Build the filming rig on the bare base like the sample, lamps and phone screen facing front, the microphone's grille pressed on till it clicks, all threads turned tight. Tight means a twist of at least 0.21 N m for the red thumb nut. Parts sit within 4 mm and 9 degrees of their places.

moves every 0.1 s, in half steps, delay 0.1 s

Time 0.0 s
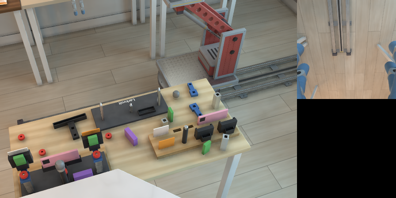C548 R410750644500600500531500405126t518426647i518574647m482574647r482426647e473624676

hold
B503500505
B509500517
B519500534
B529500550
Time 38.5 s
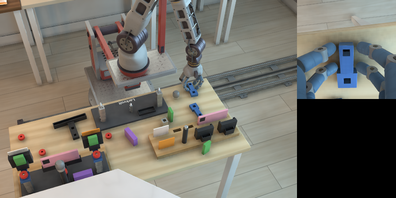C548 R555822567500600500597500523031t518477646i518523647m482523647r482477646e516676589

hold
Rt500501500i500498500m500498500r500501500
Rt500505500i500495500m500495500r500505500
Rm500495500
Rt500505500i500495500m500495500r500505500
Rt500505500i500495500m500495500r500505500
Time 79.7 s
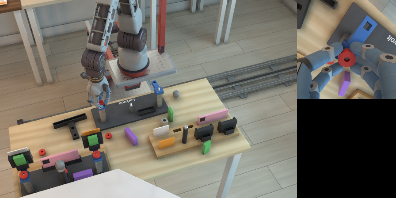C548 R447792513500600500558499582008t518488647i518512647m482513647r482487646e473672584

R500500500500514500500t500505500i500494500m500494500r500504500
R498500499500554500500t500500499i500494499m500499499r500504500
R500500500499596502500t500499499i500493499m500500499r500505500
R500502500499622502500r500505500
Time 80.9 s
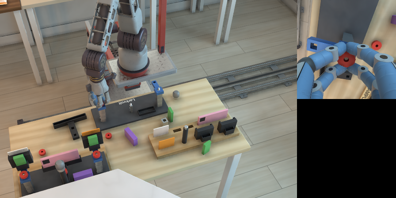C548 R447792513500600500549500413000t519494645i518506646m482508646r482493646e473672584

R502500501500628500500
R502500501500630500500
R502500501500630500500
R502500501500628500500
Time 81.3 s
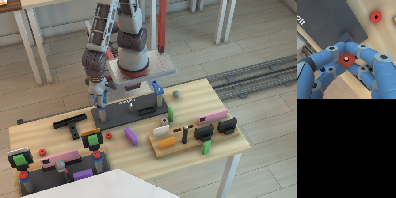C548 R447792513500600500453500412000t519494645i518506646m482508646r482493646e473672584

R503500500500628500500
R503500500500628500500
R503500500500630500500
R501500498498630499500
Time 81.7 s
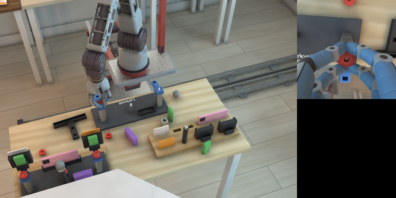C548 R447792513500600500402500480000t519494645i518506646m482508646r482493646e473672584

R501500498498628499500
R501498498500628500500
R502498497500628500500
R502500497500628500500
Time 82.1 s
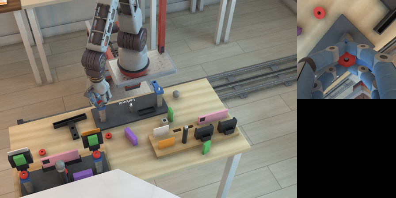C548 R447792513501600500423500564000t519494645i518506646m482508646r482493646e473672584

R501500498500628500500
R500500497500630500500
R500500497500622500500
R500498497499580502500
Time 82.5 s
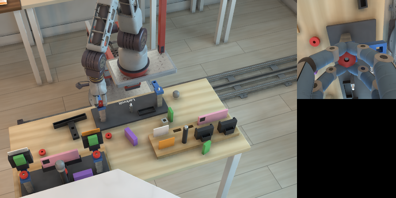C548 R447792513501600500499500600000t519495645i518506646m482508646r482493646e473672584

hold
R501498498500506500500
hold
hold
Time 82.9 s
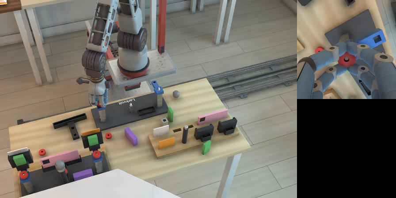C548 R447792513501600500515500599000t519494645i518506646m482508646r482493646e473672584

R500498497500496500500t499505497i500487493m500488494r500512494
R500498497499494502500t499498499i500496497m500496497r500504497
R500498497499492502500t499491501i500507500m500506500r500494500
R500498497500492500500t499489502i500510501m500509501r500490501
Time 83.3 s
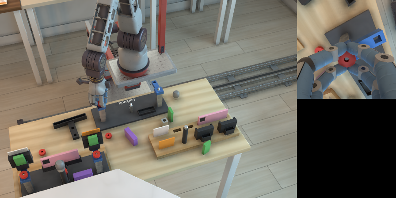C548 R447792513500600500512500599001t519492645i518508646m482510646r482492645e473672584

R500498497500490500500t499490502i500510500m500509501r500490501
R500500500500484500500i500509500m500507501r500492501
R502500501500446500500t500499500m500503500r500497500
R501500498500402500500i500501500m500499500r500501500
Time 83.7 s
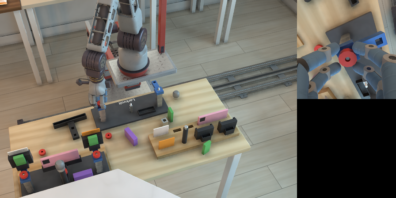C548 R447792513500600500495500600021t518482647i518519646m482519647r482482647e473672584

R501500498500376500500i500498500r500501500
R500500500500372500500r500501500
R502500501500372500500
R502500501500372500500
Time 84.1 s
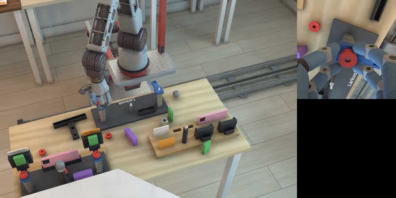C548 R447792513500600500421500561019t518483646i518517646m482517647r482483647e473672584

R502500501500372500500
R499500502501372498500
R499500502501372498500
R500500500500372500500
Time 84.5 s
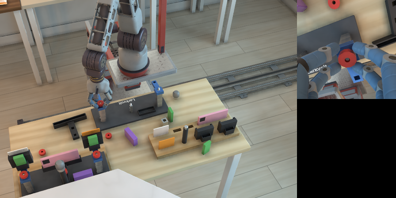C548 R447792513501600500403501477018t518483646i518517646m482517647r482483647e473672584

R502500501500372500500
R500500500500372500500
R500500500500370500500
R499500502500370500500
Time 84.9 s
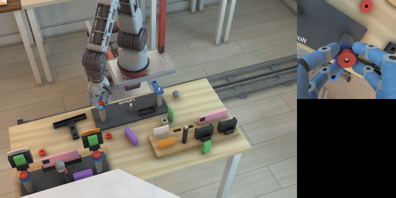C548 R447792513500600500457500410018t518483646i518517646m482517647r482483647e473672584

R499500502500372500500
R499500502500372500500
R500500500500372500500
R500500500500372500500
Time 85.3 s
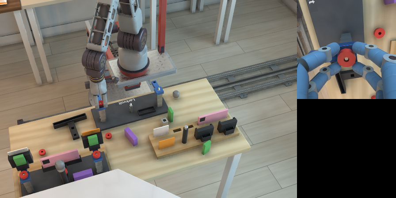C548 R447792513500600500543499410018t518483646i518517646m482517647r482483647e473672584

R498500499500372500500
R498500499500372500500
R498500499502372501500
R500500500502370501500
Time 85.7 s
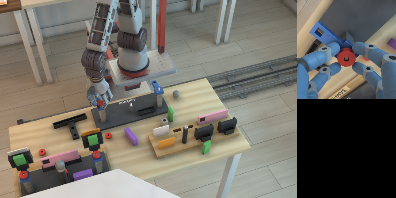C548 R447792513501600500594499465018t518483646i518517646m482517647r482483647e473672584

R501500498500370500500
R501500498500372500500
R498500499500372500500
R500500500500380500500
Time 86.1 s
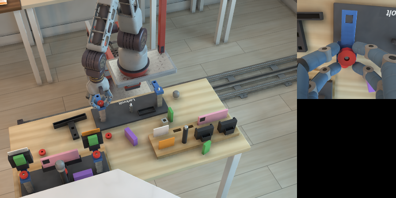C548 R447792513500600500580500561018t518483646i518517646m482517647r482483647e473672584

R500500500500420500500
hold
R500500500500494500500
hold
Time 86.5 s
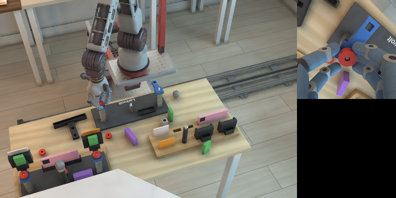C548 R447792513500600500553500585018t518483646i518517646m482517647r482483647e473672584

hold
R500500500500504500500t500503500i500497500m500496500r500503500
R500500500500506500500t500505500i500496500m500495500r500505500
R500500500500508500500i500496500m500495500
R500500500500508500500t500505500i500496500m500495500r500505500
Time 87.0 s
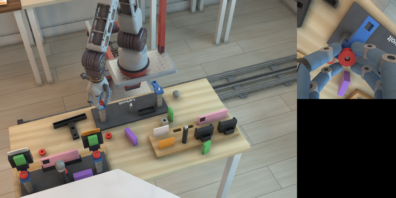C548 R447792513500600500556500583012t518487646i518514646m482513647r482487647e473672584

R500500500500508500500t500505500i500501500m500495500r500505500
R500500500500514500500t500502500m500499500r500505500
R500500500500548500500t500499500r500505500
R499502502500588500500r500506500
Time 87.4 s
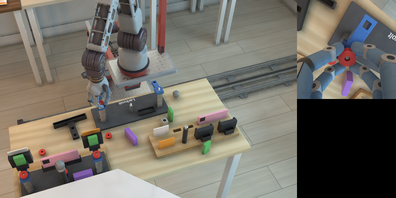C548 R447792513500600500568500573011t518488647i518515647m482512648r482491647e473672584

R499502502500610500500t500505498i500495499m500493497r500504498
R499500502500616500500t500510496i500490496m500488495r500507495
R500500503500616500500t500513495i500485494m500483493r500511493
R500500503500616500500
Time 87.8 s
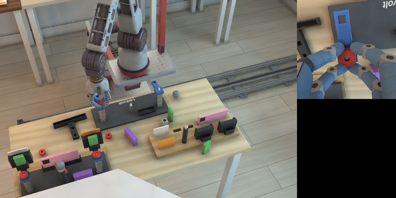C548 R447792513500600500600500504005t519491646i518512645m482508646r482495645e473672584

R502498501500616500500
R502498501500618500500
R502498501500616500500
R502498501500616500500
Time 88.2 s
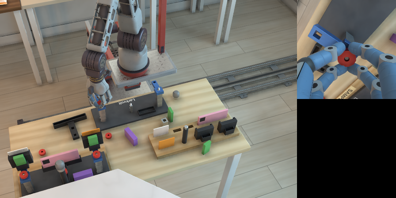C548 R446793513500600500572500431004t519491646i518511645m482507646r482495645e473672584

R502498501500616500500
R503498500498616499500
R503498500498616499500
R503498500500614500500
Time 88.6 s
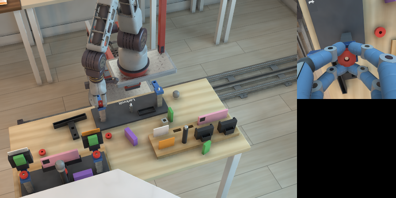C548 R446793513500600500510500401003t519491646i518511645m482507646r482494645e473672584

R504498498500602500500
R504498498500588500500
R504498498500580500500
R502498497500578500500
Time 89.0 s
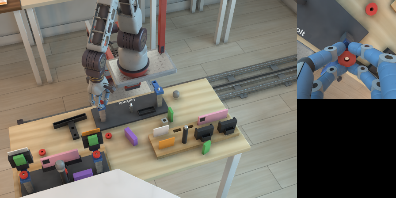C548 R447793514500600500440501420003t519491646i518510645m482507646r482495645e473672584

R502498497500578500500
R502496497497576500500
R502496497497558500500
R502496497500540500500
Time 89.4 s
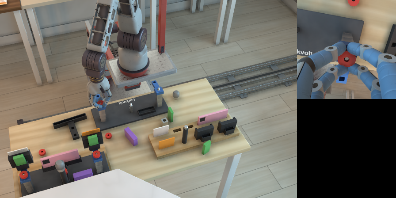C548 R447793513500600500411500455000t519493646i518509645m482508646r482496645e473672584

R500500500500498500500t499509496i500490496m500485493r500511495
hold
hold
hold
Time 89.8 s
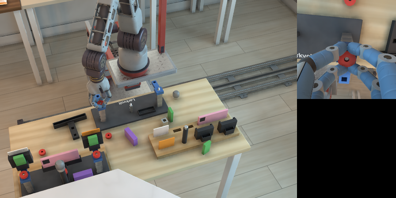C548 R447793513500600500410500457000t519494645i518509645m482507646r482495645e473672584

hold
R501498498500534500500t499507497i500491496m500487494r500510495
R502496497500566500500t499505498i500494498m500489496r500508497
R502496497500584500500i500493497m500488495r500508496
R502498497498582499500t499507497i500492497m500486494r500510496
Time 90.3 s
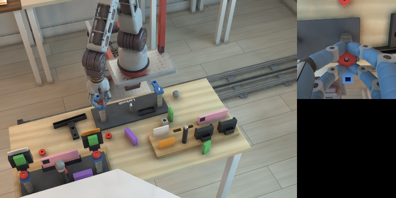C548 R447793513500600500403500477000t519494646i518508645m482508646r482496645e473672584

R502498497498556499500t499509496i500490495m500485493r500510495
Ri500489495
Rm500484492
hold
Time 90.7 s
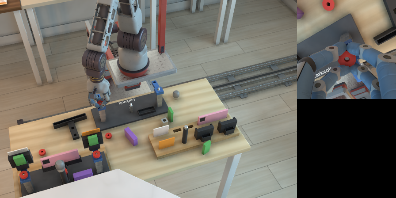C548 R447793513501600500401501514000t519493646i518508645m482508647r482501644e473672584

hold
R500500500500500500500
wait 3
R500500500500500500500
hold
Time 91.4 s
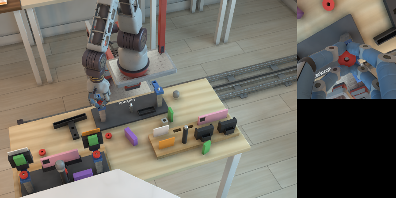C548 R447793514501600499401501513000t519493646i518508645m482507646r482501644e473672584

Rm500485492r500506496
Rm500486493
Rt499507497i500493497m500491496r500503497
R501498498t500502499i500498499m500500499r500499499
R502496497502500501500t500499500i500501500m500504500r500496500
Rm500505500r500495500
R501496496500500500500t500499500i500501500m500505501r500494501
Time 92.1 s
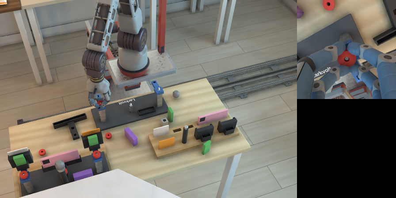C548 R447793514500600500401500512002t520491646i518510645m482510646r482500643e473672584

Rm500504501r500493501
Rt500497500i500503500m500505501r500491501
Rt499492500i500509501m500507500r500483503
Rt499488500i500514501m500508500r500477504
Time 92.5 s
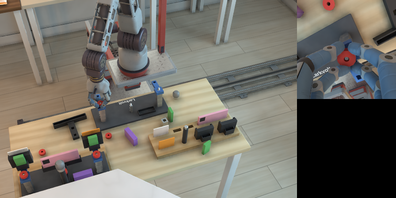C548 R447793514500600500401500512009t520488646i518513645m482516647r482496642e473672584

Rt499490500i500514501m500505500r500476505
Rt499497500i500507501m500502500r500488502
Ri500500501r500499500
Rt500502500i500496500m500499500r500504500
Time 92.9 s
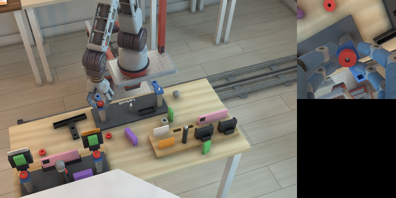C548 R447792513500600500401500512029t518480647i518524647m482521647r482475647e473672584

Ri500495500r500505500
hold
hold
Rm500499500r500501500
Rr500501500
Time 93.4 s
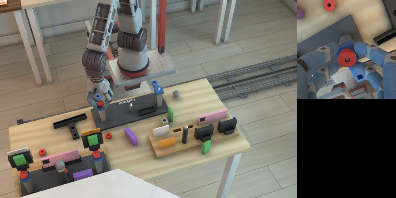C548 R447792513500600500401500513023t519481646i518520647m482520647r482480647e473672584

R502492501r500501500
R500474503
R499458502
R496452499
R487462490500496500500
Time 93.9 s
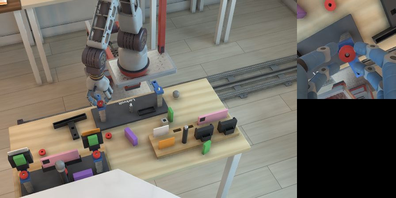C548 R447787513500600499401500512023t519481646i518519647m482519647r482481647e474671588

R468482479500490500500
R445504463500482500500
R419520448502472501500
R402530437502462501500
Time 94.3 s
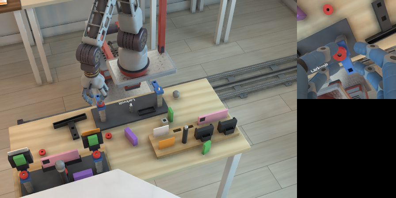C548 R439784508500600499400501504023t519481646i518519647m482519647r482481647e470673581

R394536434500452500500
R394536434500448500500
R394536434499444502500
R394538434499442502500
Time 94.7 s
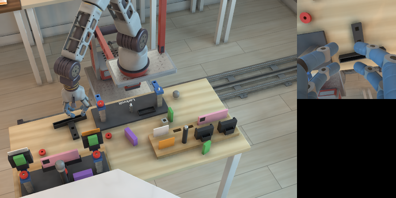C548 R421790497501600500403501475023t519481647i518519647m482519647r482481647e460679568

R394540434499442502500
R394542434500446500500
R398544436499450502500
R407546441499456502500
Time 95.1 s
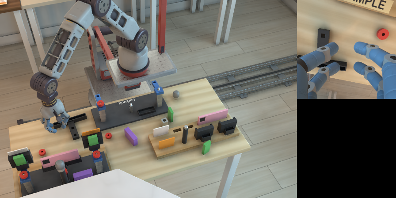C548 R396799482501600500423501437023t519481646i518519647m482519647r482481647e442695550

R422546450499466502500
R443542462499478502500
R466536478499486502500
R485524490
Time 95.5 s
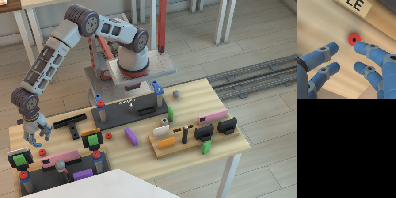C548 R383807473501600500437500422023t519481646i518519647m482519647r482481647e434705543

R495512496
hold
hold
hold
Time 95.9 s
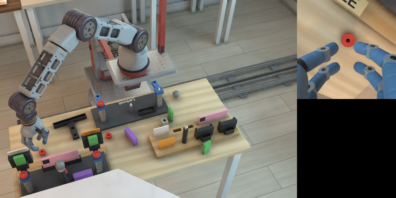C548 R381810472500600500439500421023t519481646i518519647m482519647r482481647e433708541

R507516491
R512534484
R512552484
R506554492502500501500
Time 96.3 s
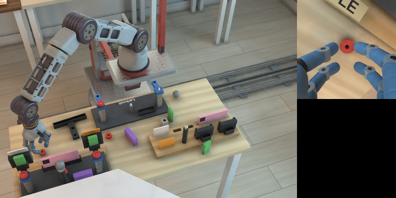C548 R383816470500600500439500421023t519481646i518519647m482519647r482481647e433711539

R504546495
R501532498
R500514500
hold
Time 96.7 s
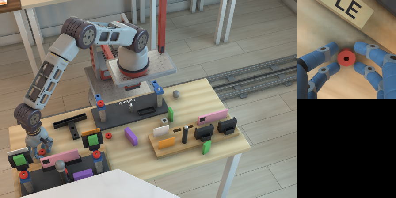C548 R383823469500600500439500421023t519481646i518519647m482519647r482481647e432714536

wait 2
Rt500501500i500498500m500498500r500502500
Rt500505500i500495500m500494500r500505500
Ri500495500r500505500
Rt500505500i500495500m500494500r500505500
Rt500505500i500495500m500494500r500505500
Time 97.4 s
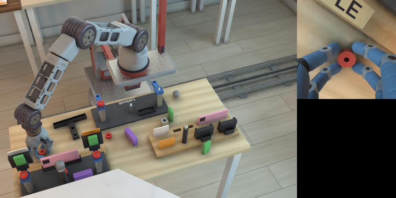C548 R383823469500600500439500421014t519485646i518515647m482514647r482485647e432714536

Rt500505500i500495500m500494500r500505500
Rt500505500i500495500m500494500r500506500
Rt500501500i500497499m500497499r500502499
Rt500504498i500493497m500493497r500507497
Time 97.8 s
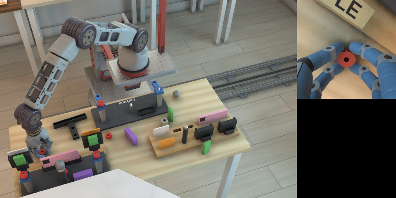C548 R383823469500600500439500421006t519489647i518512647m482510648r482489647e432714536

Rt500505497i500491496m500491496r500508496
Rt500507497i500491496m500491496r500509496
Rt499506498r500508497
Rm500493497
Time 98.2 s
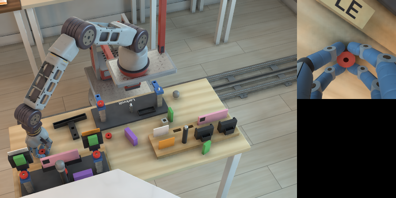C548 R383823469500600500439500421003t519491646i518509646m482507646r482491646e432714536

hold
hold
R500480500500494500500
R502456501500488500500
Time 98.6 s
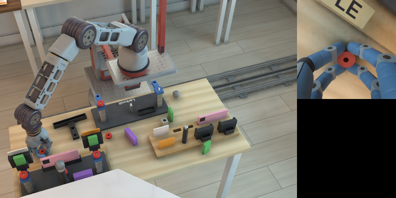C548 R383823469500600500439500421002t519491646i518509646m482507646r482491646e432714536

R509422505500474500500
R520404511500458500500
R538394520501444498500
R554402528501434498500
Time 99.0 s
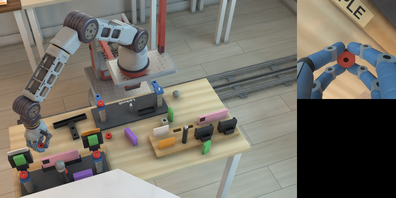C548 R386807471499600500458500409002t519491646i518509646m482507646r482491646e437704543

R572416537501428498500
R586432546501420498500
R600450551501412498500
R610462557501404498500
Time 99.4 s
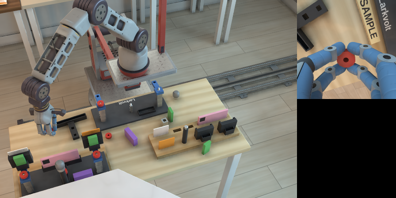C548 R401791478500600500509500400002t519491646i518509646m482507646r482491646e449689554

R615476561503396500500
R617484562501392498500
R615490561501390498500
R613490560501390498500
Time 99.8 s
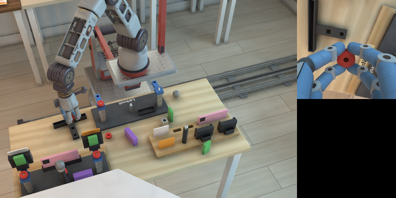C548 R424786491500600500573500431002t519491646i518509646m482507646r482491646e463678568

R612492559501390498500
R612492559501390498500
R613490560501392498500
R613490560501392498500
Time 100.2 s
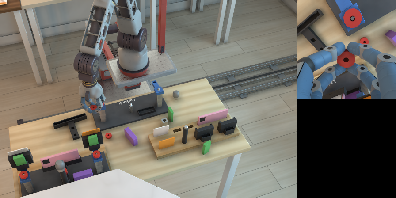C548 R447785502500600500600500501002t519491646i518509646m482507646r482491646e474672582

R615490561501390498500
R618490561501390498500
R621490563501394498500
R621490563501398498500
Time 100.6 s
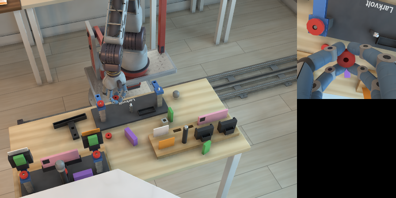C548 R471782515500600500572500570002t519491646i518509646m482507646r482491646e481669597

R622492565501404498500
R621494563501412498500
R618498561501422498500
R610504557501432498500
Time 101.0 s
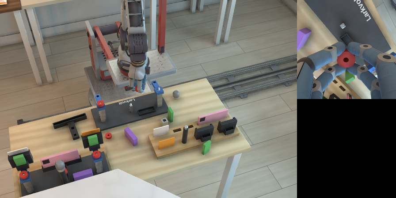C548 R495781527499600500515500599002t519491646i518509646m482507646r482491646e481669608

R593514546501448498500
R569524535501464498500
R539530518501480498500
R515530507
